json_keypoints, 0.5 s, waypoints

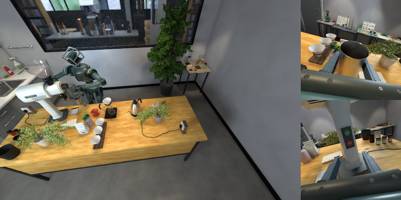R 492 -125 208, 93 36 -9, 36 -93 1, 60. L 554 354 297, 85 47 -25, 48 -88 -1, 57. Base. Camera 1236 1499 1274, -68 -20 -70, -28 96 0
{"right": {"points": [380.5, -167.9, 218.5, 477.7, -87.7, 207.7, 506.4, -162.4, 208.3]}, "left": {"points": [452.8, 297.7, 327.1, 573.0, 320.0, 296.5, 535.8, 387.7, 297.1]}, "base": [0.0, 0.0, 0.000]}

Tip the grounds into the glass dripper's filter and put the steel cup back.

{"right": {"points": [378.2, -164.8, 220.4, 476.1, -85.4, 209.3, 504.2, -160.3, 209.6]}, "left": {"points": [449.9, 301.2, 326.9, 568.2, 326.9, 297.3, 536.2, 386.2, 297.5]}, "base": [-61.9, 54.7, 0.139]}
